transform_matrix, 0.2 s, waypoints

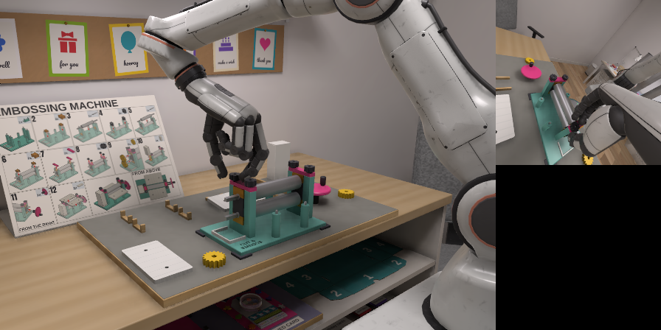R 543 97 158, -2 0 -100, -79 -62 1, 27, tips 21 42 176, 33 91 178, 9 90 178, -14 57 94, -30 55 85. Base. Camera -160 634 415, 75 -61 -27, -63 -78 2
matrix: 0.616 -0.788 -0.016 0.543 -0.788 -0.616 -0.001 0.097 -0.009 0.013 -1.000 0.158; gripper: 0.027; thumb: 0.021 0.042 0.176; index: 0.033 0.091 0.178; middle: 0.009 0.090 0.178; ring: -0.014 0.057 0.094; little: -0.030 0.055 0.085
base: 0.000 0.000 0.000

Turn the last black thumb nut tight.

matrix: 0.884 -0.467 -0.011 0.543 -0.467 -0.884 -0.021 0.097 0.000 0.023 -1.000 0.158; gripper: 0.028; middle: 0.009 0.091 0.178; ring: -0.014 0.057 0.093
